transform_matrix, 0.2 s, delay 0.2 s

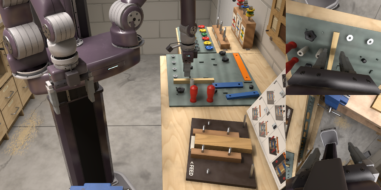R 320 -138 1162, 0 0 -100, 0 -100 0, 94. L 44 509 933, 0 0 -100, -82 57 0, 40. Base. Camera 1030 -325 1630, -73 43 -54, 53 85 -4
right matrix: 1.000 0.000 -0.001 0.320 0.000 -1.000 -0.002 -0.138 -0.001 0.002 -1.000 1.162; gripper: 0.094
left matrix: -0.569 -0.822 -0.003 0.044 -0.822 0.569 0.004 0.509 -0.002 0.005 -1.000 0.933; gripper: 0.040
base: 0.000 0.000 0.000

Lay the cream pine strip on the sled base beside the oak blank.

left matrix: -0.572 -0.821 0.005 0.045 -0.821 0.572 0.005 0.509 -0.007 -0.001 -1.000 0.900
